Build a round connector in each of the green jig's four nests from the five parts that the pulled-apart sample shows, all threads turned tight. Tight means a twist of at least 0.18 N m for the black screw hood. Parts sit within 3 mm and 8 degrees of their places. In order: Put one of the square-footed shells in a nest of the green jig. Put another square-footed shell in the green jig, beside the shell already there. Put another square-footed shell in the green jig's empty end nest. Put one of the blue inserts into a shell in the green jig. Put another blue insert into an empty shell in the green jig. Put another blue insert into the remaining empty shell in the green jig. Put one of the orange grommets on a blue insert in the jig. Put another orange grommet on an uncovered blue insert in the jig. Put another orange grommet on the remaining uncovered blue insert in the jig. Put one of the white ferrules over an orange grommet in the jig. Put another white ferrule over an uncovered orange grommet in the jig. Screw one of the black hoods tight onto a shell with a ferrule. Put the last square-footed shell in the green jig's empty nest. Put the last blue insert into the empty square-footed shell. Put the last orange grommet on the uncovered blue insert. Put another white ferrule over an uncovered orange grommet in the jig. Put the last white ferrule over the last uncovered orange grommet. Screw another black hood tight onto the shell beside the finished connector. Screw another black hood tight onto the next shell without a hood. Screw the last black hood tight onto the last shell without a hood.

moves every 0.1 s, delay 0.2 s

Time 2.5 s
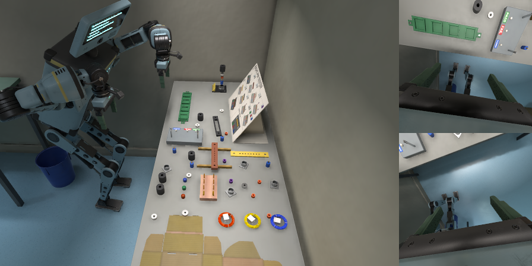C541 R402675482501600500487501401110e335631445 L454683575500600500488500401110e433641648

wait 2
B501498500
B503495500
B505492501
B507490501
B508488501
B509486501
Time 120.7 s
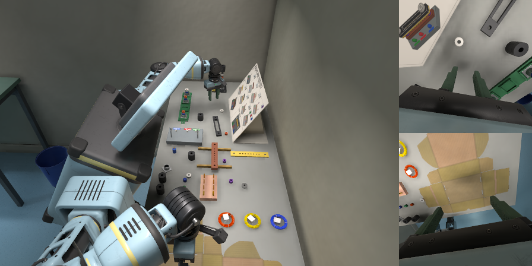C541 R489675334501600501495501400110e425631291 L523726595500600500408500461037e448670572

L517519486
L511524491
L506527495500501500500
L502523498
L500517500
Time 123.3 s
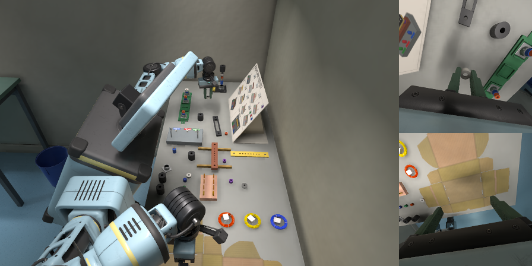C541 R489675334501600501495501400110e425631292 L509723597500600500401500487021e435672574

L455501520500511500500
L460502518500510501500
L467502514500508501500
L478505510500505501500e487505497
L488507506500503500500e493506498
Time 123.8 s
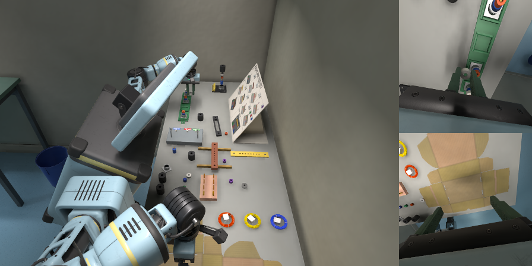C541 R489675334501600501495501400110e425631292 L484724608501600500400501508021e416678573

L495505502
hold
hold
hold
hold
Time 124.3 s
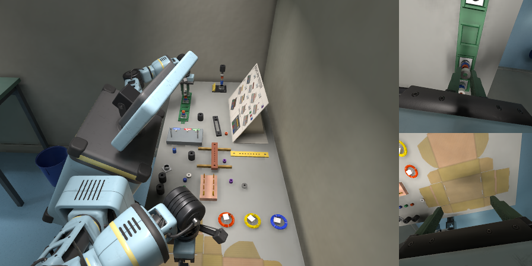C541 R489675334501600501495501400110e425630292 L477726611500600499401500514021e411680572

L501503499
L501506498501500500500
L501507499
L500506500500499500500
L500505500500492500500
L500503500500485500500
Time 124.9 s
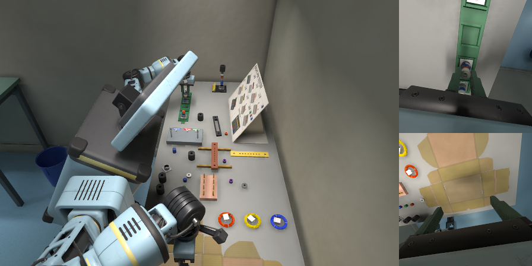C541 R489675334501600501495501400110e425630292 L477728610500600500401500513021e411680572

L500502500500481500500
L500502500500481500500
L500502500500481500500e501503500
L500503500500481500500
L500503499499481500500
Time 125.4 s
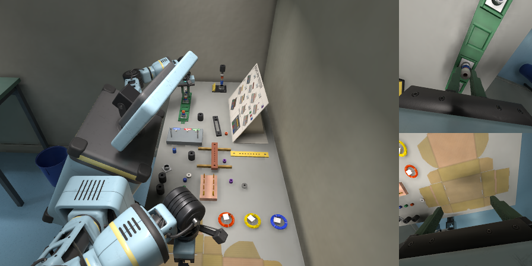C541 R489675334501600501495501400110e425630292 L477730610500600501401500484021e411679572

L500503499499482500500
L501503499499489500500
L501503499500496500500
hold
hold
